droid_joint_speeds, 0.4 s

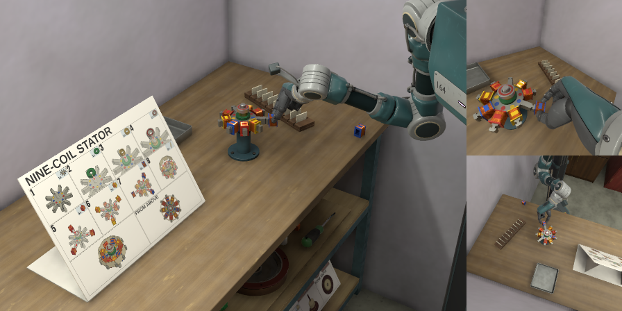R joints -18 13 22 130 -25 -98 100, 311 -445 925, 39 -22 -89, -41 -91 4, 10, tips 14 29 124, 15 62 126, 7 45 63, -10 43 55, -22 42 50. Torso joints 784. Base. Camera 894 1049 1858, -25 -80 -55, -95 30 -1

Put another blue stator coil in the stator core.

[-0.04, -0.02, 0.01, 0.04, 0.00, 0.00, 0.00, 1.00, 0.000, 0.000, 0.000, 0.000, 0.000, 0.000, 0.000, 0.000, 0.000, 0.000, 0.000, 0.000, 0.000, 0.000, 0.000, 0.000, 0.000, 0.000, 0.000]
